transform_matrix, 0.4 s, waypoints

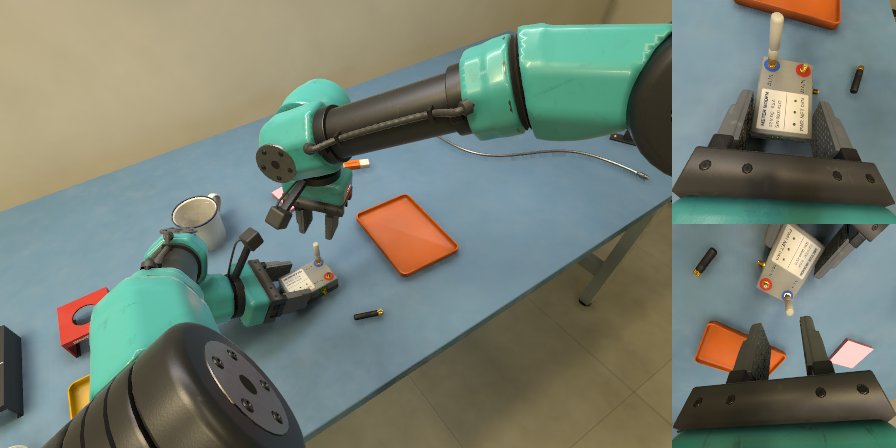R 736 29 134, 0 9 -100, 81 59 5, 34. L 728 101 35, -6 -89 -45, -100 7 -1, 60. Camera 343 240 599, 58 -36 -73, -58 -81 -6
right matrix: -0.593 0.805 -0.002 0.736 0.802 0.591 0.085 0.029 0.070 0.049 -0.996 0.134; gripper: 0.034
left matrix: -0.036 -0.998 -0.056 0.728 -0.453 0.067 -0.889 0.101 0.891 -0.007 -0.455 0.035; gripper: 0.060

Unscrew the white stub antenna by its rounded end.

right matrix: -0.614 0.790 0.005 0.744 0.790 0.614 0.002 0.036 -0.001 0.005 -1.000 0.116
left matrix: -0.037 -0.998 -0.056 0.728 -0.453 0.067 -0.889 0.101 0.891 -0.008 -0.454 0.035; gripper: 0.050
